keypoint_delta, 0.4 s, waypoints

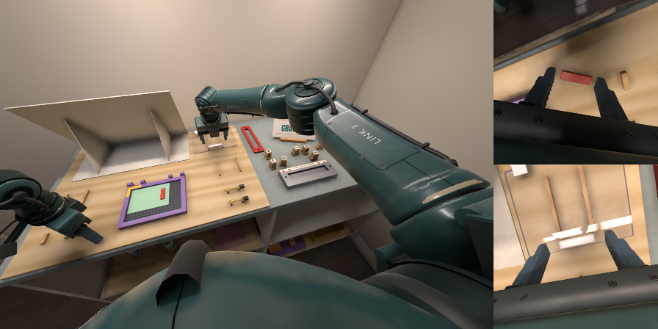R -133 406 550, -10 93 36, 96 -1 28, 80. L -436 456 179, 0 100 -1, -95 1 31, 57. Base. Camera 1342, 0 71 70, 100 0 0

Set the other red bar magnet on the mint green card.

R500500500 L500503500518500494482500506 B500500500
